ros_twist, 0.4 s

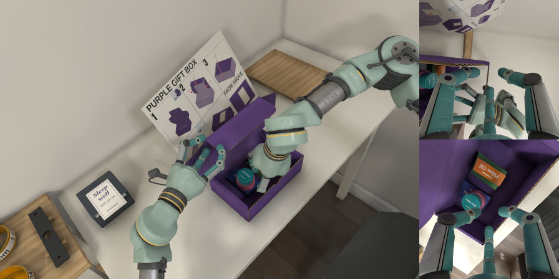R 493 7 106, 24 0 -97, -97 -1 -24, 39, tips 0 -26 147, 24 14 147, -25 14 146. L 592 98 233, 34 -94 -5, 58 17 80, 40, tips 0 27 146, 24 -14 146, -27 -13 147. Base. Camera 210 345 798, 54 -36 -76, -67 -73 -13

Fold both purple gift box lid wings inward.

right_twist: {linear: {x: 0.002, y: -0.186, z: 0.095}, angular: {x: 0.04, y: -0.12, z: 0.42}}
right_gripper: {position: 0.036}
right_thumb: {thumb_x: 0.000, thumb_y: -0.001, thumb_z: -0.003}
right_index: {index_x: -0.007, index_y: -0.003, index_z: 0.000}
right_middle: {middle_x: 0.007, middle_y: -0.005, middle_z: 0.000}
left_twist: {linear: {x: 0.017, y: 0.073, z: 0.039}, angular: {x: 0.68, y: 0.02, z: -0.02}}
left_gripper: {position: 0.035}
left_thumb: {thumb_x: 0.000, thumb_y: 0.012, thumb_z: 0.005}
left_index: {index_x: 0.014, index_y: -0.007, index_z: 0.006}
left_middle: {middle_x: -0.012, middle_y: -0.009, middle_z: 0.007}
cmd_vel: {linear: {x: 0.000, y: 0.000}, angular: {z: 0.000}}
